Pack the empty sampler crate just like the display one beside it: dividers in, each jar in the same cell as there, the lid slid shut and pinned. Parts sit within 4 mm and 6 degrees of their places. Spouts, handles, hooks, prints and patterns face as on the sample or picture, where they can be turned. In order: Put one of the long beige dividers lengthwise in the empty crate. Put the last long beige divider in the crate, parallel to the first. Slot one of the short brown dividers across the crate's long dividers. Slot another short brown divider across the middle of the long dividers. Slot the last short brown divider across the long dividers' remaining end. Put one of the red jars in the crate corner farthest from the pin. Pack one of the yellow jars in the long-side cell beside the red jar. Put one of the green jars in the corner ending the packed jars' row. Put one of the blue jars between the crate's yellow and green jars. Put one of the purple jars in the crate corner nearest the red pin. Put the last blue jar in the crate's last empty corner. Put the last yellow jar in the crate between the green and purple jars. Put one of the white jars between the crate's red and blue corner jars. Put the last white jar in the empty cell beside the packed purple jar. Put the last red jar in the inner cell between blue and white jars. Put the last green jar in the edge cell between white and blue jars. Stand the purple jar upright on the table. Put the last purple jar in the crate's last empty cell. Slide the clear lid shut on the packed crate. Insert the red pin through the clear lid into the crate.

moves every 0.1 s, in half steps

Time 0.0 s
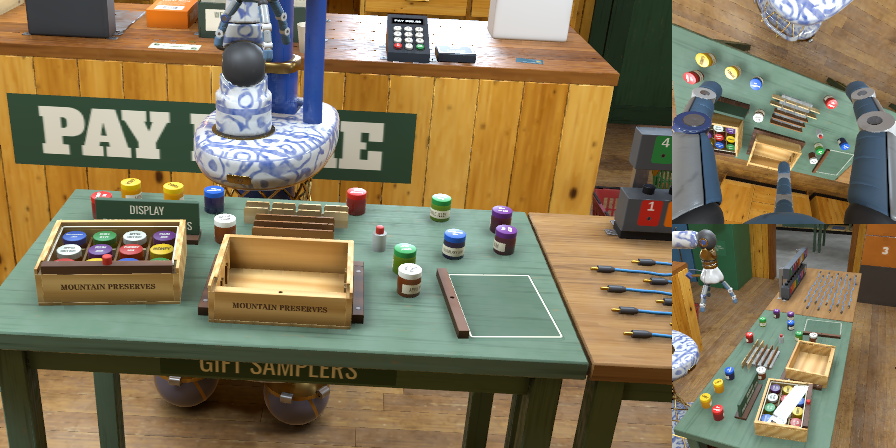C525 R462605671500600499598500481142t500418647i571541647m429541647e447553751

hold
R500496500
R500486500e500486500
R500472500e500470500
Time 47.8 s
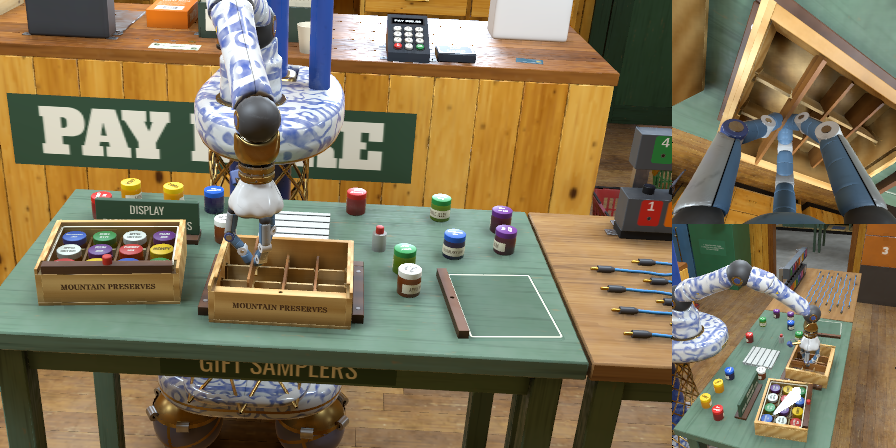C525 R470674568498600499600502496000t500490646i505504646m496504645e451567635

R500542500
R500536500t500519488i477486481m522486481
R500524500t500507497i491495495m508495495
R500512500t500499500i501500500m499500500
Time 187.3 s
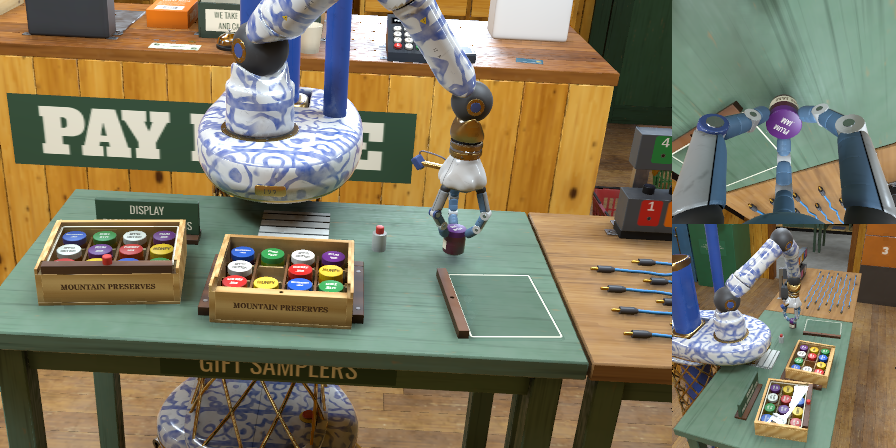C525 R563672609500600500585500553037t500473646i523513646m477513646e510550612

R475420489500528500500
R463422482501544497500
R451442478501562497500
R439466473502574499500
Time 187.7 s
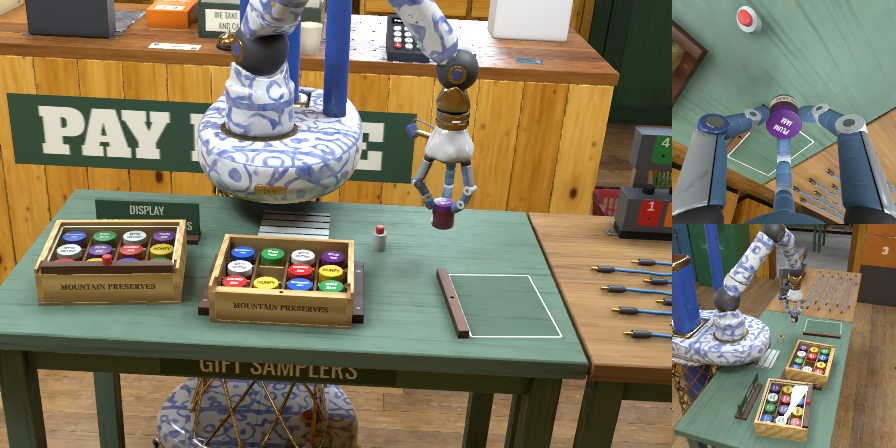C525 R554659605502600500598498519037t500473646i523513646m477513646e499539617

R436486470502578499500
R433496469502580499500
R433498469502580499500
R433498469503580501500
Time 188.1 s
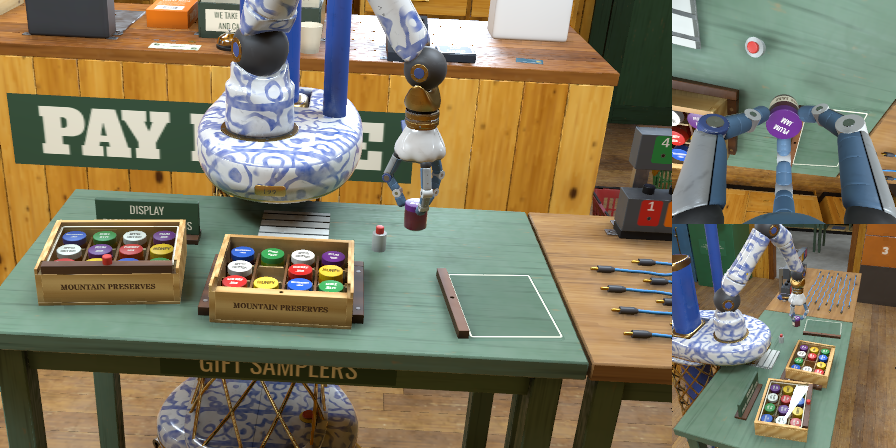C525 R540657599503600500592497462037t500473646i523513646m477513646e492533621

R433500469503580501500
R433500469502580499500
R433498469502580499500
R434498471502580499500
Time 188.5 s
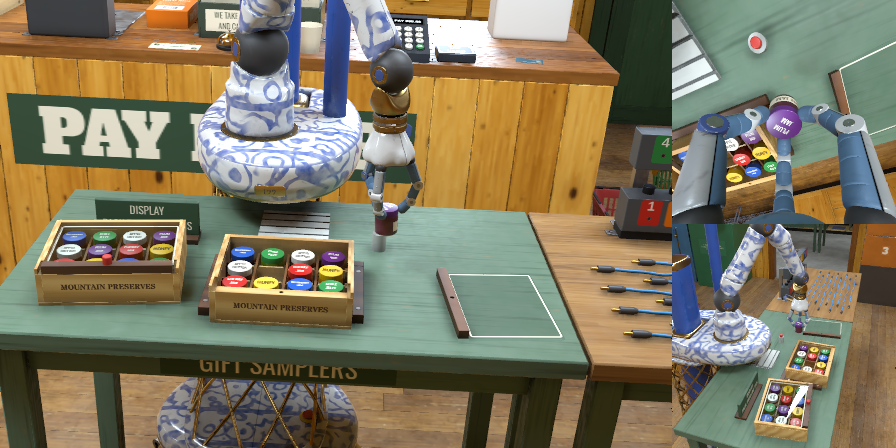C525 R526657592504600500555498416037t500473646i523513646m477513646e487530623

R434500471502580499500
R434500471504580499500
R433498469504580499500
R433498469504578501500
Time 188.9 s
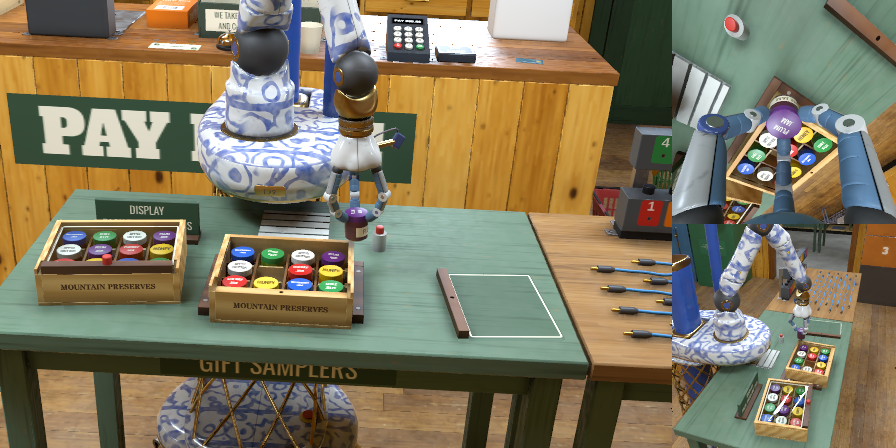C525 R514658586506600500506500400037t500473646i523513646m477513646e482529624

R434498471504578501500
R436500470504580499500
R433500469504580499500
R433500469504580501500
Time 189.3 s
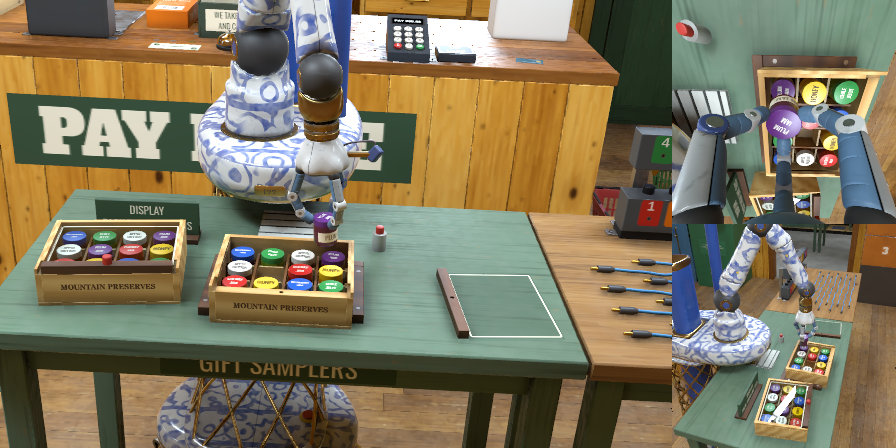C525 R498658579507600500443504418037t500473646i523513646m477513646e478528623

R433500469506580500500
R436500470506580498500
R436498470506578498500
R437498472506576500500
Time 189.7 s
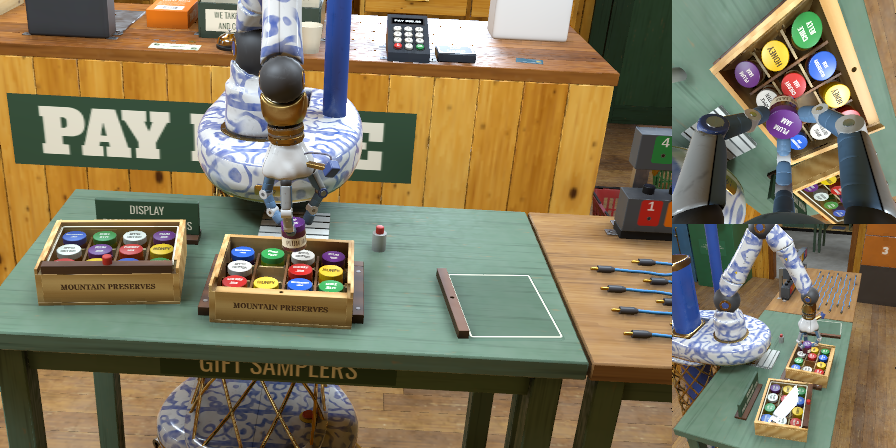C525 R484658573509600500407508463037t500473646i523513646m477513646e475529621

R443500474504568501500
R453500477504556501500
R468498485502540499500i486491493
R481498492502524499500
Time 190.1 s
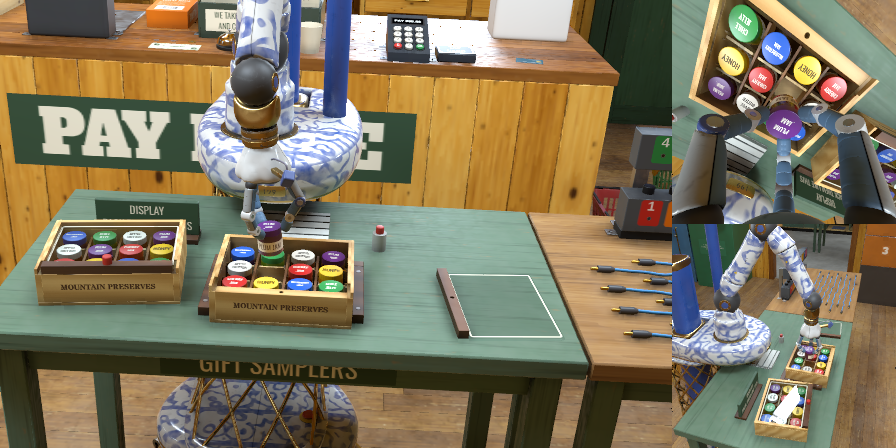C525 R475658569510600500400510500037t500473646i523513646m477513646e474530618

R491500497
R497500499500502500500
hold
hold
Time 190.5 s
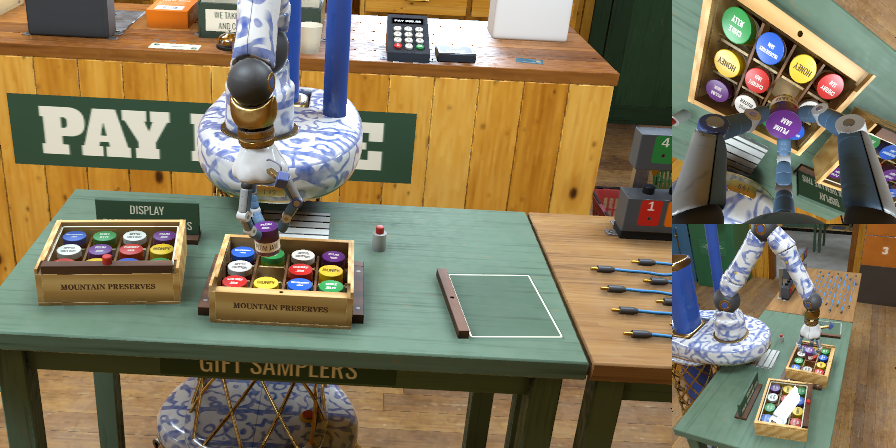C525 R475658568510600500400510502037t500473646i523513646m477513646e473531618

hold
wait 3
R501500497
R503508497498500501500
R506518498497500499500
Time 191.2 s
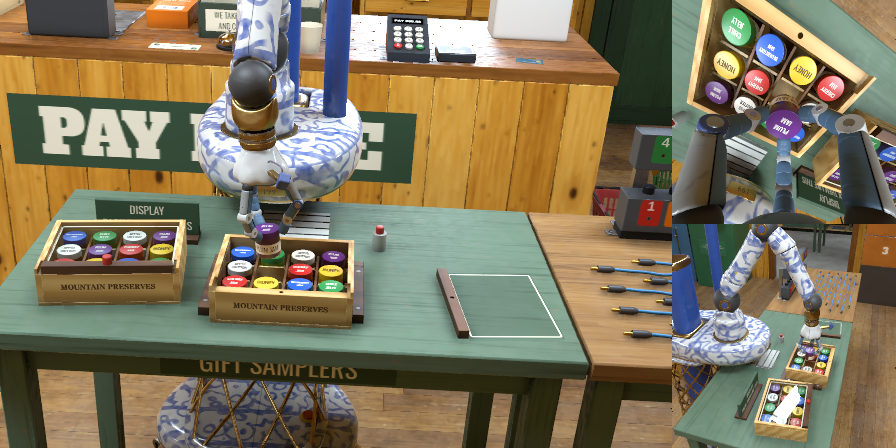C525 R475659568509600499400509502037t500473646i523513646m477513646e474531617

R504534499497500499500
R502548499
R500556500
R500554500
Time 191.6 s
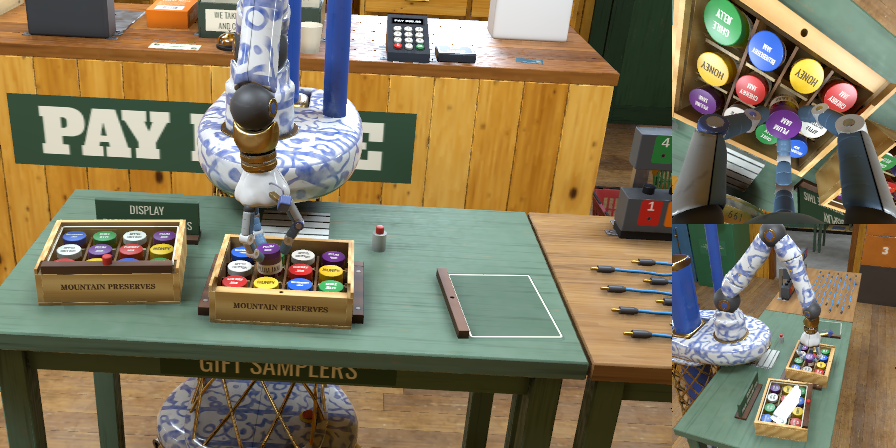C525 R476668568510599498401510502037t500473646i523513646m477513646e474536610

R498544501
R498532501
R500520500
R500512500t500509497i489493496m510494496
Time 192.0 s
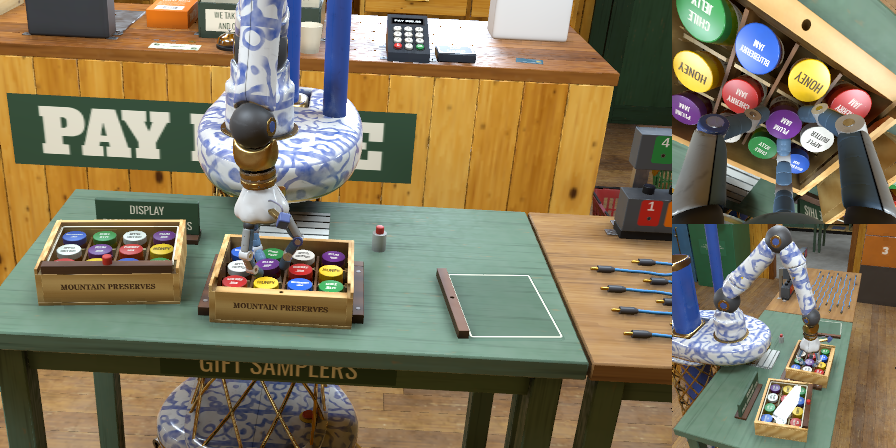C525 R476676568510599498401510502037t500473646i523513646m477513646e472540604

R500508500t500503499i496498499m504498499
Rt500499500i501500500m499500500
Rt500499500i501500500m499501500
Rt500498500i501501500m499501500
hold
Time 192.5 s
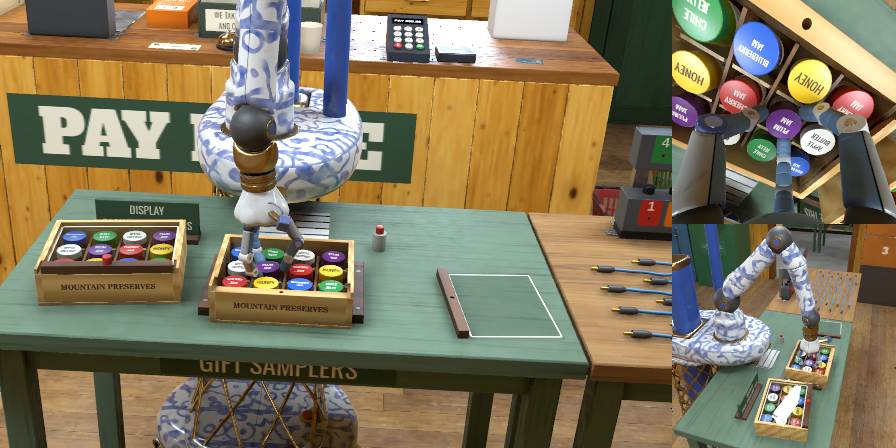C525 R476677568510599498401510502041t500471646i525514646m476514646e472541603

hold
hold
hold
R500492500
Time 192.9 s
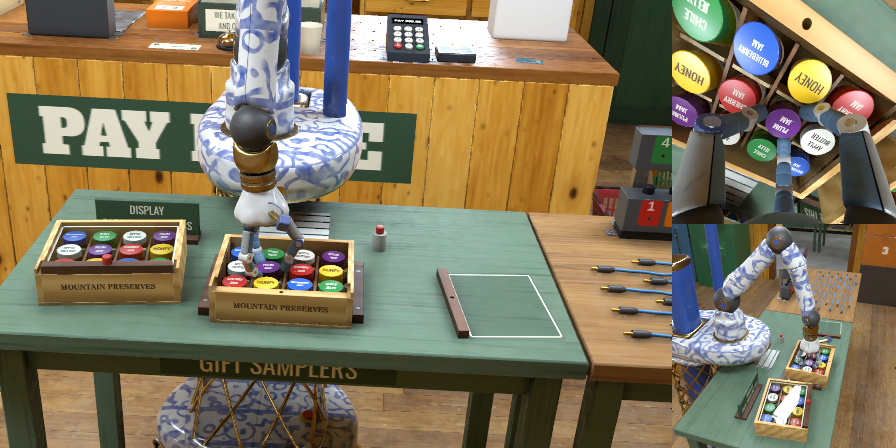C525 R476677568510599498401510502042t500470646i525514646m475514646e472541603

R500480500t500501500
R503464501t500502499i497498499m503498499
R506454500t500506498i492496497m508496497
R521464500t500508498i488494496m511494496
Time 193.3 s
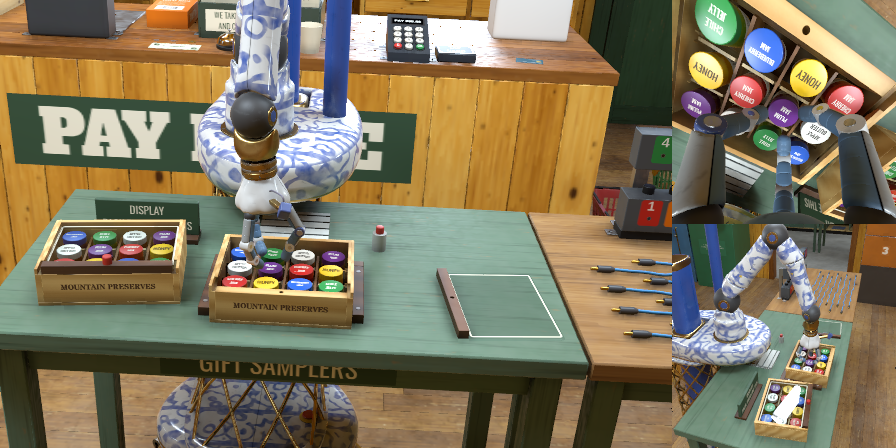C525 R476671568510599498401510502039t500471646i524513646m477513646e473537609

R542482499t500498501i501501501m498501501
R572494496501498502500t500496502i507504503m493504503
R597498496501496502500
R616500497500496500500
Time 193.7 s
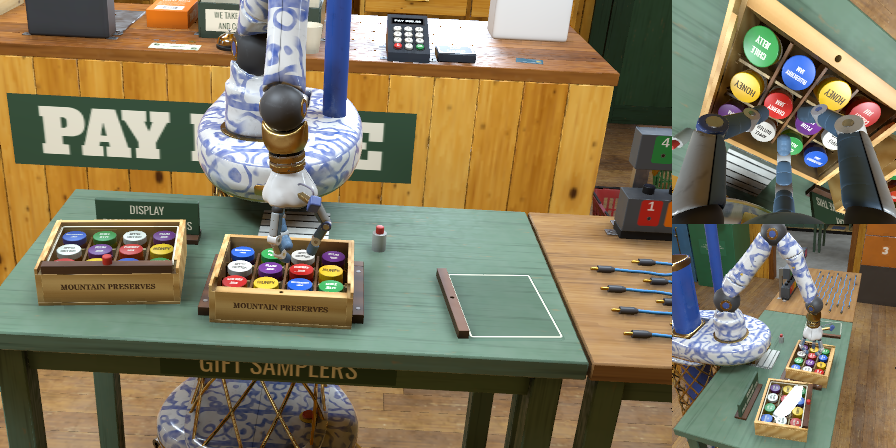C525 R490668567509600499400509500039t500472646i523514646m477514646e482536611

R627500495500496500500
R631500496502496499500
R631500496502494499500
R631502496
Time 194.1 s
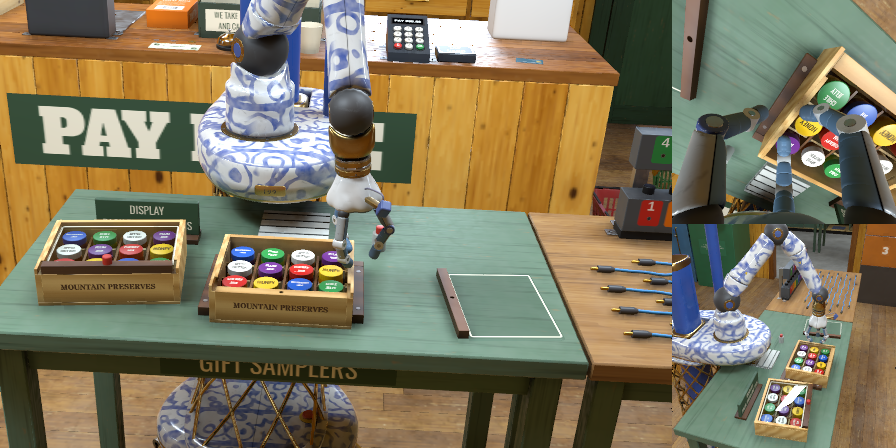C525 R517668566509600500400509497041t500471646i525515647m475514647e498541614

R631506496500496500500
R627518497500496500500
R618528496499496498500
R597532496499496498500
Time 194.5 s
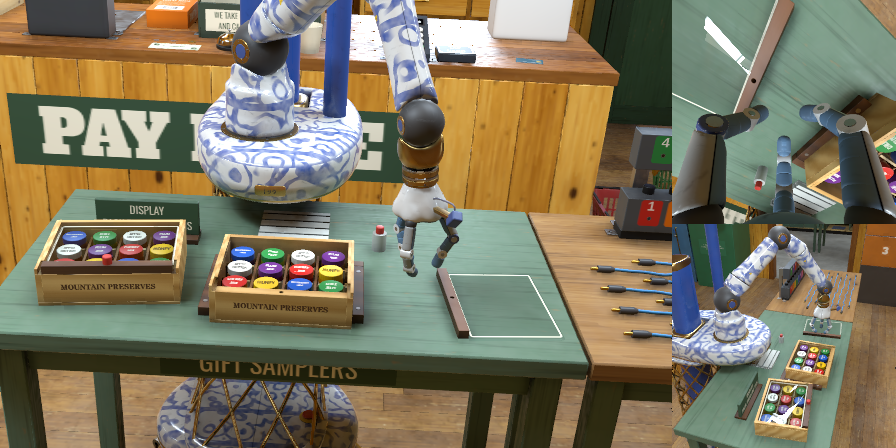C525 R544671566508600501400508494041t500471646i525515647m475514647e513550615

R573532498
R544524499
R520512498
R506504498
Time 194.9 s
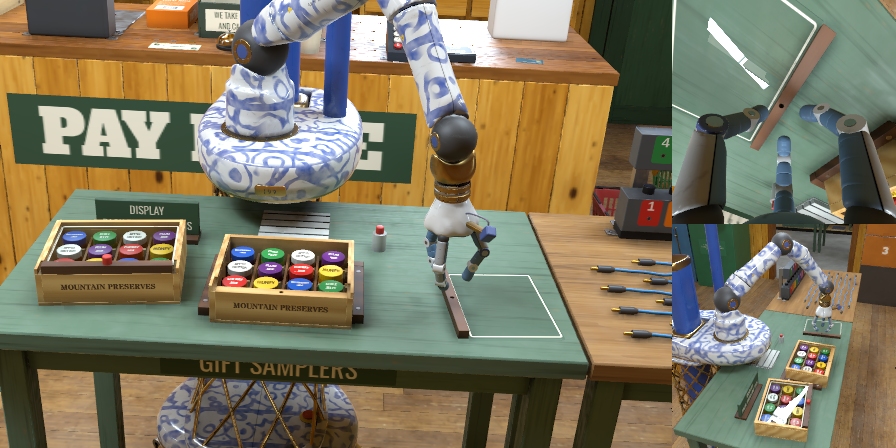C525 R555676565508600501401508493041t500471646i525515647m475514647e519557614

hold
hold
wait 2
R500500500
R501504502
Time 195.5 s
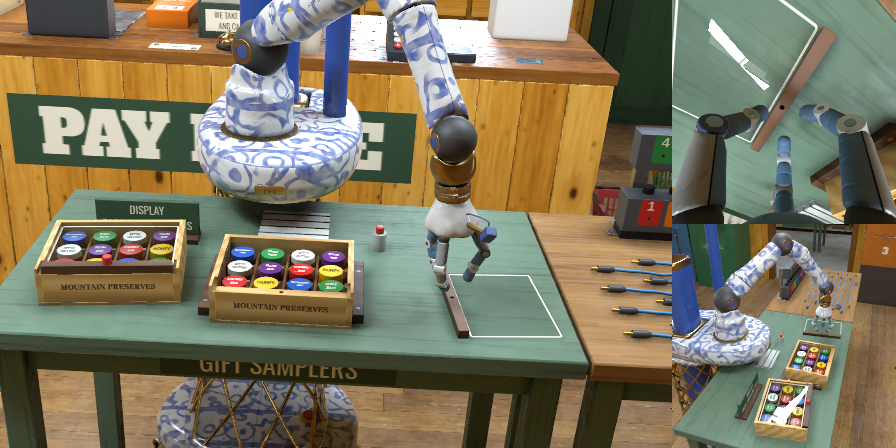C525 R556676565509600501401509493041t500471646i525515647m475514647e519557614

R501512502
R501522502
R500530500
R498538501
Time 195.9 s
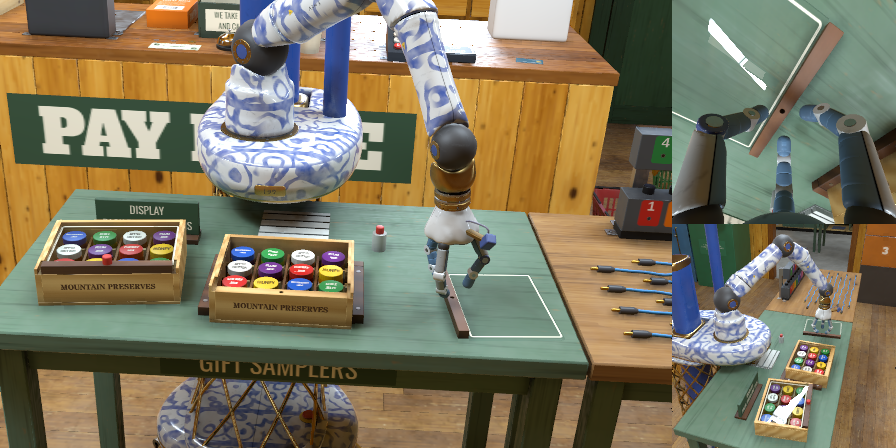C525 R556681566509600501401509493041t500471646i525515647m475514647e520560613

R498538501
R498534501t500502500i498498500m502499500
R500522500t500508500i493496500m507496500
R500512500t500511500i490494500m510494500
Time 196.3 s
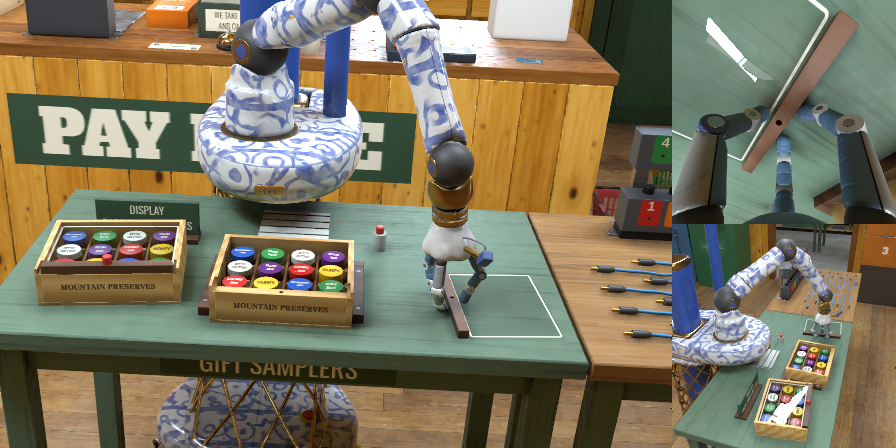C525 R556687566509600501401509493039t500473646i524514647m476514647e521564611

Rt500512500i490494500m510494500
Rt500501499i498499499m502499499
Rt500510494i487492492m514492491
Rt500519488i476486482m525485482
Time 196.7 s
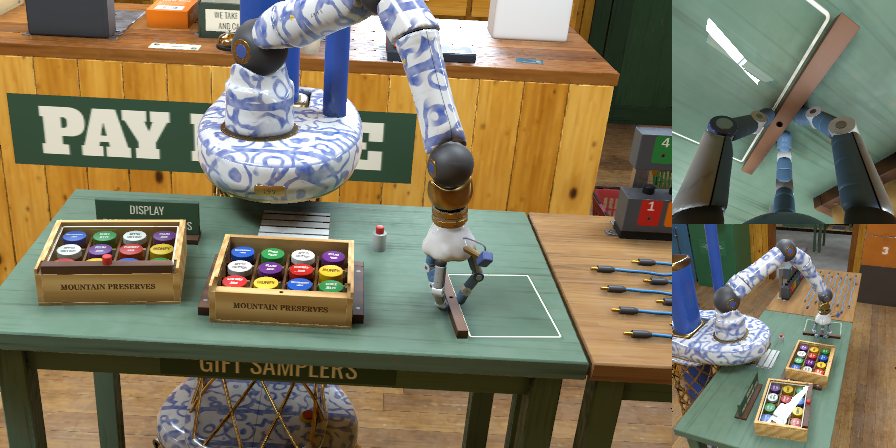C525 R556688565509600500401509493022t500480646i516510646m485510645e521564611

Rt500523486i473483479m527483479
Ri480484483m520484483
Rt500525486i482484485m518483484
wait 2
R500494500
R500484500
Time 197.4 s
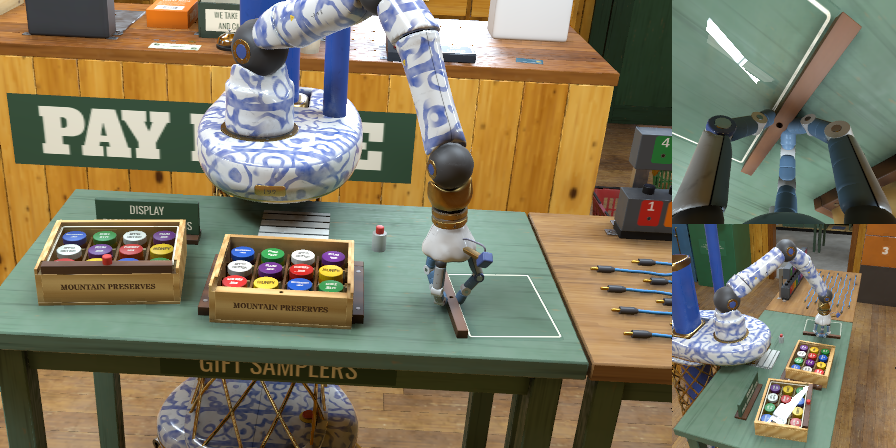C525 R556688566509600501401509493011t500481645i506509641m495509641e521564611

R500458500500498500500
R495434497500496500500
R481414487500488500500
R462406472500480500500
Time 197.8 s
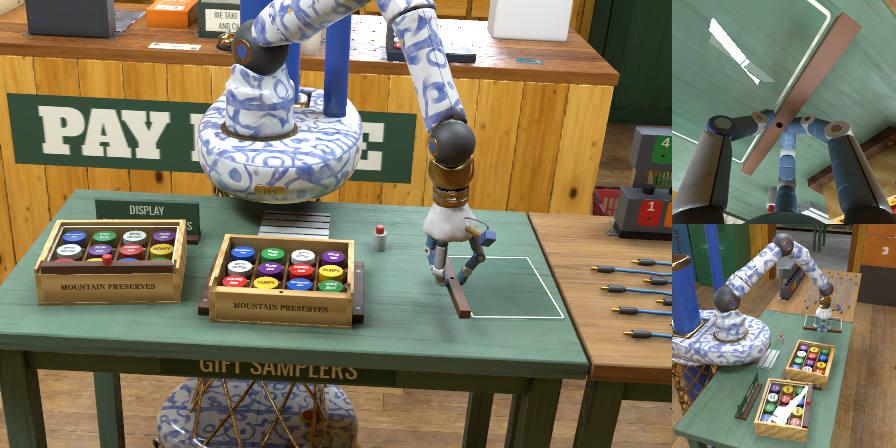C525 R554675565508600501401508489011t500481645i506509641m495509641e518556614

R439418454499466498500
R419440442497452499500
R405466432498444501500
R397486426498440501500
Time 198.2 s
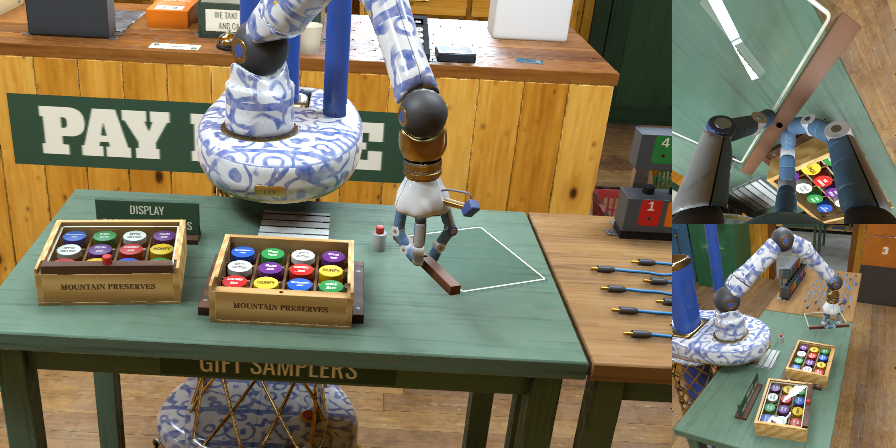C525 R538662553508600502409508459011t500481645i506509641m495509641e505549609

R394496423496438501500
R394500423496436501500
R394500423496436501500
R394500423497436503500
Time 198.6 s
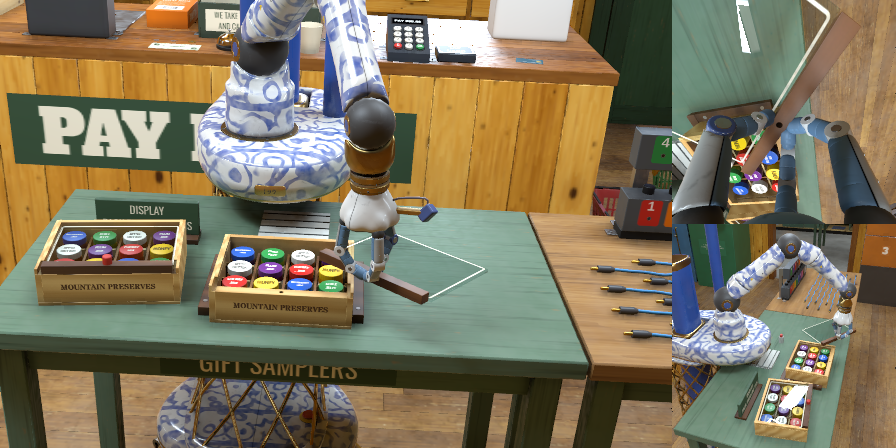C525 R515662537506600502437505422011t500481645i506509641m495509641e492552598

R394498423497438503500
R396498424497438503500
R402500430497442503500
R414500439497448503500
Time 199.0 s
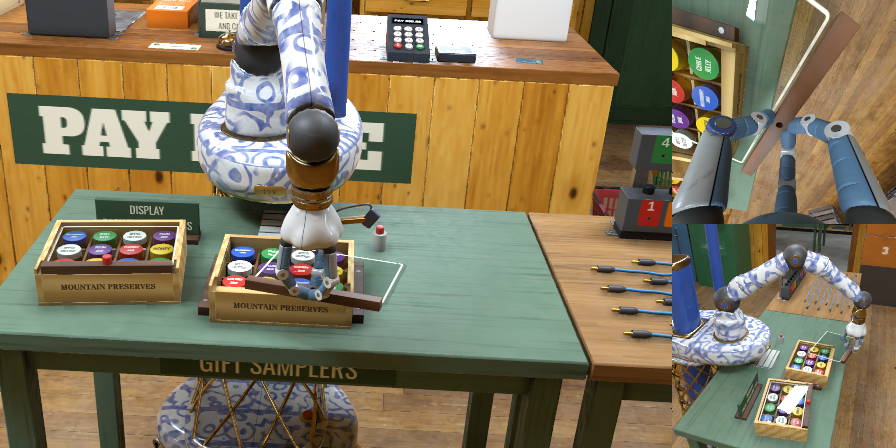C525 R493662521502600502477502403011t500481645i506509641m495509641e479559589

R435500454496462501500
R456498468496474501500
R478498484498486501500
R492498494
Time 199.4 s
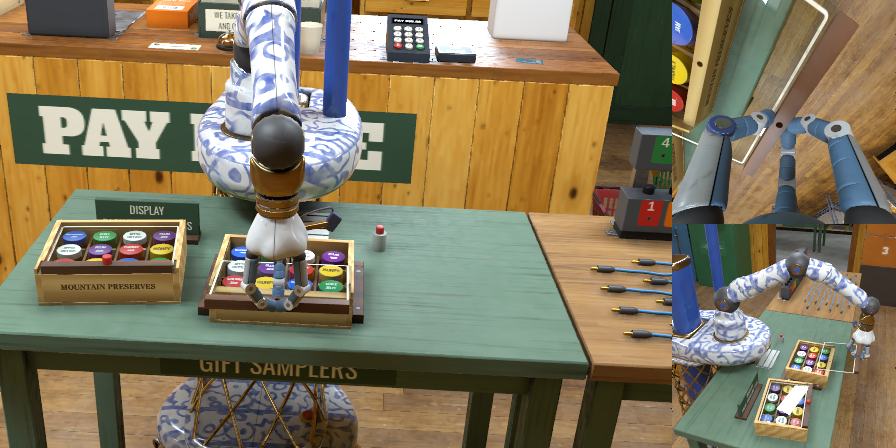C525 R483662514500600500497500400011t500481645i506509641m495509641e473563586

hold
R501500502501500502500
hold
hold
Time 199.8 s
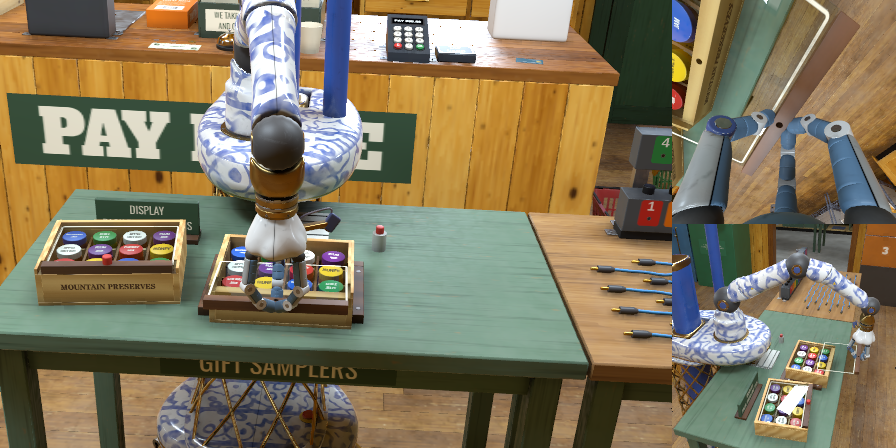C525 R483662513500600500498500400011t500481645i506509641m495509641e473563585

R500498500
hold
hold
R499498496
R499496490500500500500
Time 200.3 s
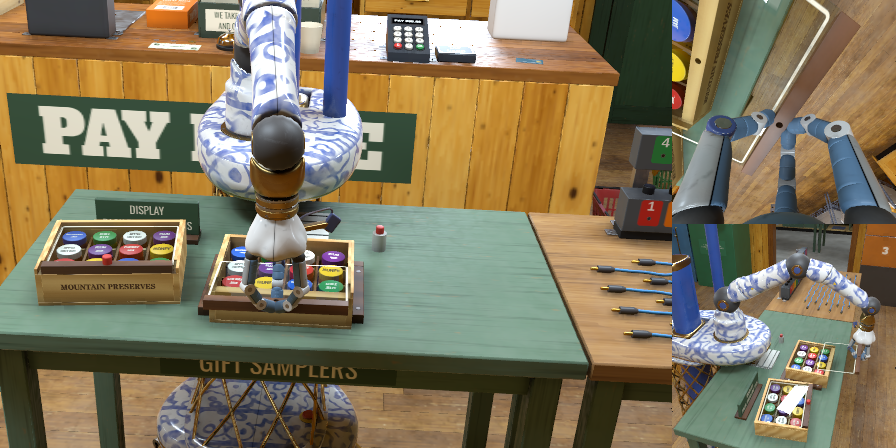C525 R483662513500600500498500400011t500481645i506509641m495509641e474563585

R498496482497500499500
R498496475496500499500
R499494469496500499500
R499494465494502502500
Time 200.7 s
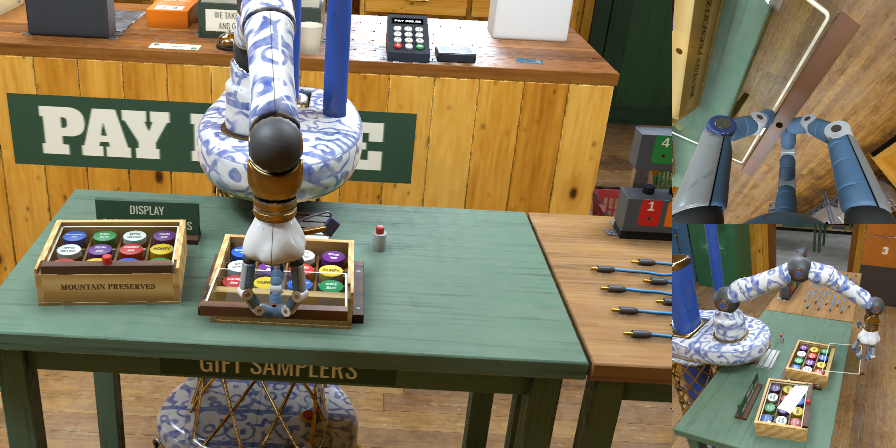C525 R482661508500600497498497400011t500481645i506509641m495509641e473566584

R497496465494502502500
R498496467494500500500
R499496469
R498498475496500499500
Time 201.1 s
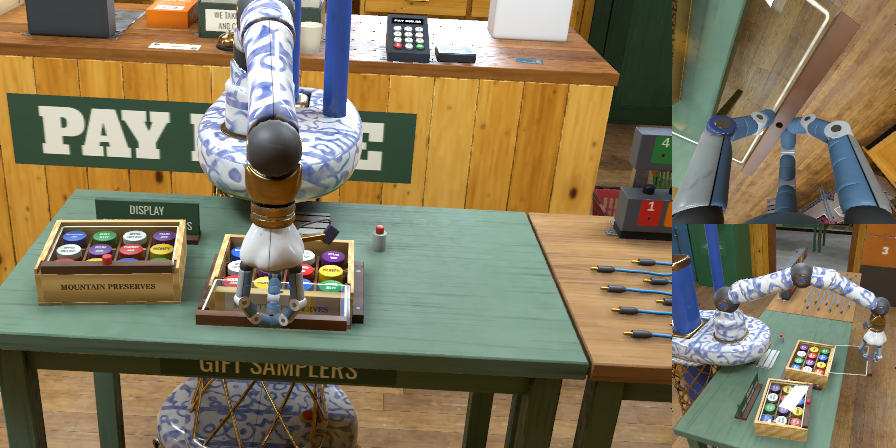C525 R482661500500600493498493400011t500481645i506509641m495509641e473572581

R499502484
R499506492498500501500
R499510498
R501510502
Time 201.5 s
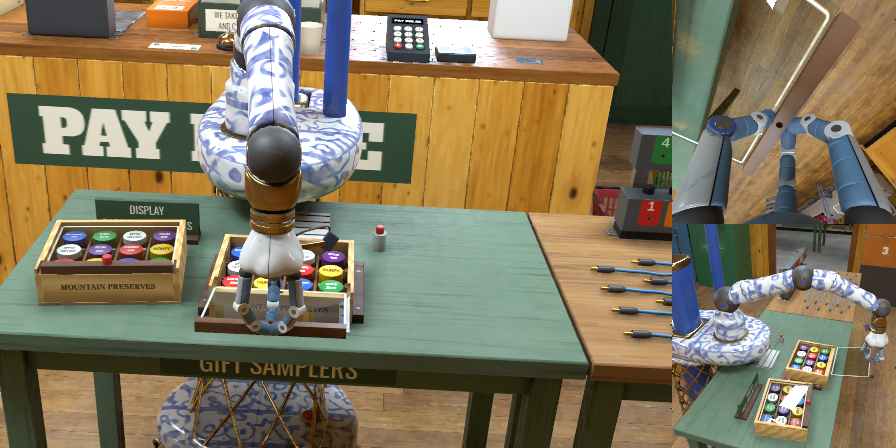C525 R482663498499600492498492400011t500481645i506509641m495509641e474574580

R501510508502500499500
R500508515504500501500
R500508519504500501500
R500508519506500500500
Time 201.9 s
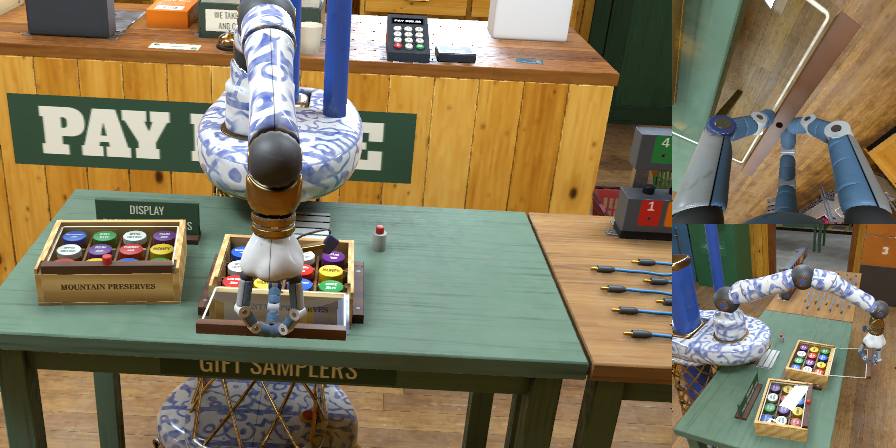C525 R482665501499600494498494400011t500481645i506509641m495509641e474574580

R500508519
R500510519506500500500
R500510521506500500500
R500512521506500500500
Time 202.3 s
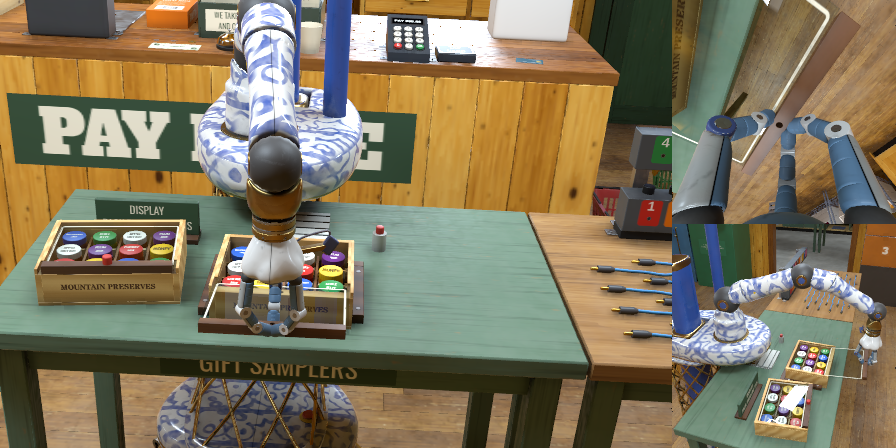C525 R482667505499600498498498400011t500481645i506509641m495509641e474573581

R500510521506500500500
R502510525508500499500
R501510529508500499500
R500510534508500499500
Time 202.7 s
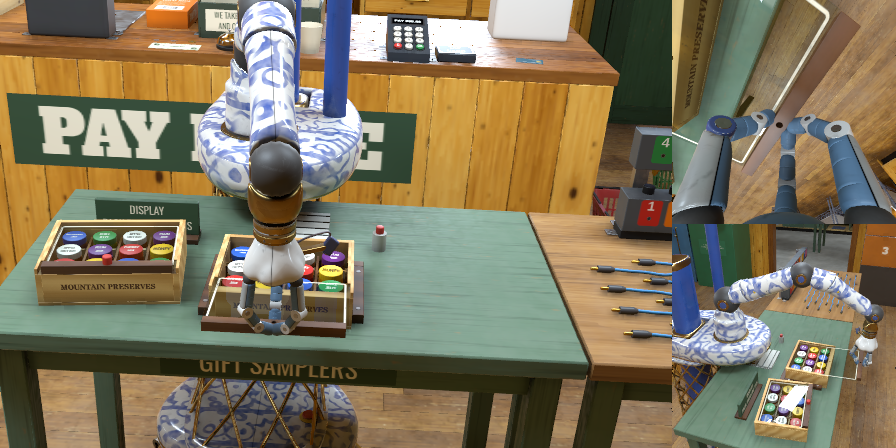C525 R482670511499600503498503400011t500481645i506509641m495509641e474572581

R499508538508500499500
R501508544508500499500
R501508548508500499500
R501504550
